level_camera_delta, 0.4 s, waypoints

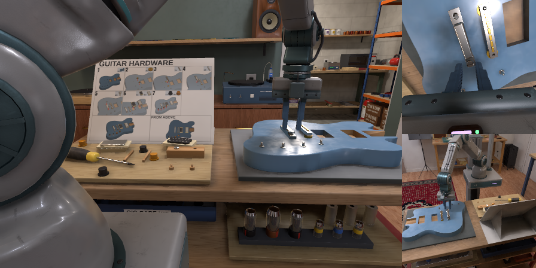R 235 178 605, 0 100 -1, 96 0 -27, 23. Camera 1134, -1 31 95, 100 2 0

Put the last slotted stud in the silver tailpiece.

R361476507540490477503
